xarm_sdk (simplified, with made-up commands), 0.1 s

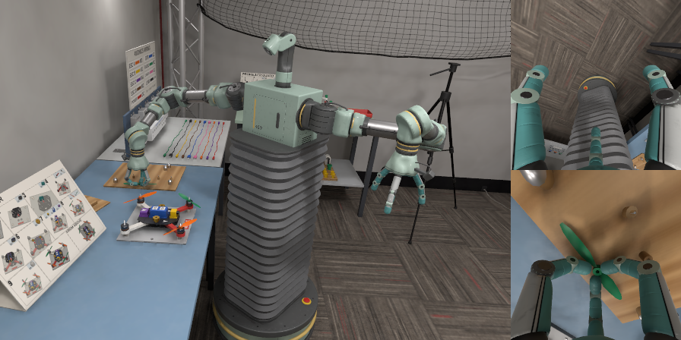R 384 -498 9, 0 0 -100, -94 35 0, 15, tips 0 -16 133, 14 8 133, -13 7 133. L 204 578 304, 0 0 -100, 99 15 0, 142, tips 0 82 147, 71 -41 147, -71 -41 147. Base. Camera 1245 873 810, -71 -57 -41, -65 76 6
right.set_servo_cartesian([384.1, -498.4, 9.0, 179.7, 0.1, -110.5])
right.set_gripper_position(92)
right.move_thumb(0.0, -15.6, 132.5)
right.move_index(14.0, 8.4, 133.4)
right.move_middle(-13.4, 7.1, 132.9)
left.set_servo_cartesian([204.2, 578.4, 304.3, 179.9, 0.0, 98.7])
left.set_gripper_position(850)
left.move_thumb(0.0, 82.0, 146.6)
left.move_index(71.1, -41.0, 146.5)
left.move_middle(-71.1, -41.0, 146.5)
base.move(0.0, 0.0, 0.0)

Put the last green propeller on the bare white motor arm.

right.set_servo_cartesian([384.2, -498.6, 8.4, 179.7, 0.1, -110.5])
right.set_gripper_position(62)
right.move_thumb(0.0, -11.6, 132.5)
right.move_index(15.0, 8.4, 132.0)
right.move_middle(-9.2, 5.6, 132.7)
left.set_servo_cartesian([204.3, 578.2, 304.4, 179.9, 0.0, 98.7])
